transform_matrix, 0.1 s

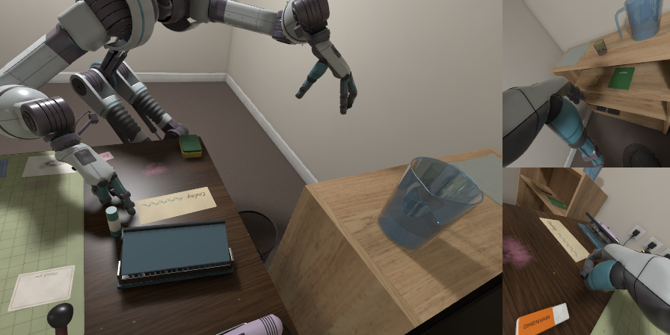R 380 -612 -1, 14 -4 -99, 95 -26 15, 0, tips 45 96 117, 39 137 149, 7 50 80. L 820 -158 269, 0 0 -100, -100 0 0, 119, tips 22 14 152, 30 -130 154, 6 -130 154. Camera 827 -983 606, -16 76 -63, 92 35 18
right matrix: 0.267 0.953 0.143 0.380 0.964 -0.264 -0.039 -0.612 0.000 0.148 -0.989 -0.001; gripper: 0.000; thumb: 0.045 0.096 0.117; index: 0.039 0.137 0.149; middle: 0.007 0.050 0.080
left matrix: 0.001 -1.000 0.000 0.820 -1.000 -0.001 0.000 -0.158 0.000 0.000 -1.000 0.269; gripper: 0.119; thumb: 0.022 0.014 0.152; index: 0.030 -0.130 0.154; middle: 0.006 -0.130 0.154

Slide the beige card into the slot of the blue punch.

right matrix: 0.265 0.955 0.133 0.406 0.964 -0.262 -0.039 -0.585 -0.002 0.139 -0.990 -0.003; thumb: 0.045 0.097 0.117; index: 0.040 0.136 0.150
left matrix: 0.000 -1.000 -0.001 0.821 -1.000 0.000 0.001 -0.158 -0.001 0.001 -1.000 0.269
